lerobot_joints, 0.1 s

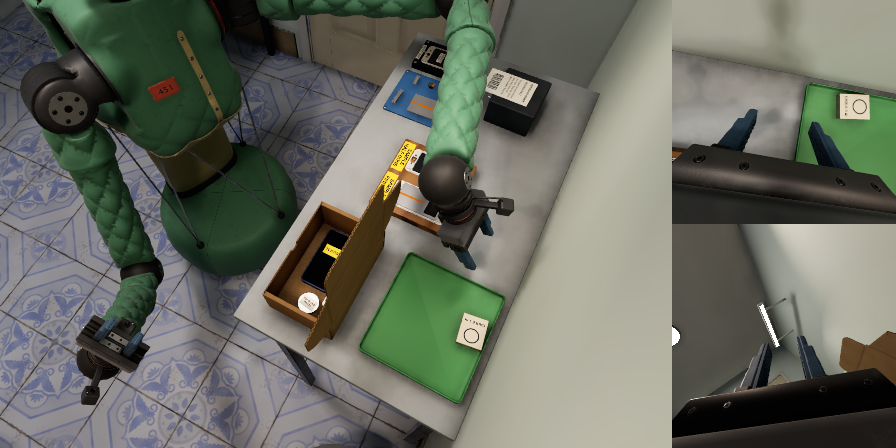R joints 17 13 22 122 -49 39 0, 659 -392 231, 37 44 82, 79 31 -52, 36. L joints 98 39 -92 95 -111 87 73, 918 203 89, 44 18 -88, 30 -95 -4, 72. Torso joints 458. Base. Camera 1064 -232 996, -37 26 -89, 66 75 -6
{"right_j1.pos": 16.8, "right_j2.pos": 12.7, "right_j3.pos": 21.6, "right_j4.pos": 121.8, "right_j5.pos": -48.8, "right_j6.pos": 38.9, "right_j7.pos": -0.4, "right_grip.pos": 33, "left_j1.pos": 98.1, "left_j2.pos": 39.5, "left_j3.pos": -91.5, "left_j4.pos": 95.2, "left_j5.pos": -111.3, "left_j6.pos": 86.7, "left_j7.pos": 73.0, "left_grip.pos": 66, "t1.pos": 458.5, "forward.pos": 0.0, "left.pos": 0.0, "turn_left.pos": 0.0}

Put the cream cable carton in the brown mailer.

{"right_j1.pos": 15.6, "right_j2.pos": 14.9, "right_j3.pos": 18.7, "right_j4.pos": 123.7, "right_j5.pos": -52.4, "right_j6.pos": 28.5, "right_j7.pos": 7.8, "right_grip.pos": 33, "left_j1.pos": 97.1, "left_j2.pos": 33.4, "left_j3.pos": -91.7, "left_j4.pos": 88.2, "left_j5.pos": -112.7, "left_j6.pos": 86.3, "left_j7.pos": 75.4, "left_grip.pos": 66, "t1.pos": 458.2, "forward.pos": 0.0, "left.pos": 0.0, "turn_left.pos": 0.0}
